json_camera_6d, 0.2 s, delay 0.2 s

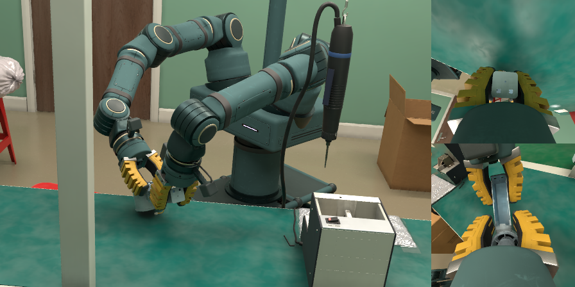R -132 86 1191, 52 74 -42, -78 21 -59, 34. L -92 112 1146, -28 77 58, -83 12 -55, 27. Camera 615, 7 -92 -38
{"right": {"position": [-0.132, 0.086, 1.191], "rotation": [0.352, -0.636, -0.687, -0.778, 0.210, -0.592], "gripper": 0.034}, "left": {"position": [-0.092, 0.112, 1.146], "rotation": [0.488, 0.631, -0.603, -0.828, 0.116, -0.549], "gripper": 0.027}}

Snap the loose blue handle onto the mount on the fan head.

{"right": {"position": [-0.133, 0.086, 1.191], "rotation": [0.352, -0.635, -0.687, -0.778, 0.210, -0.592], "gripper": 0.031}, "left": {"position": [-0.090, 0.112, 1.143], "rotation": [0.488, 0.628, -0.606, -0.829, 0.115, -0.548], "gripper": 0.016}}
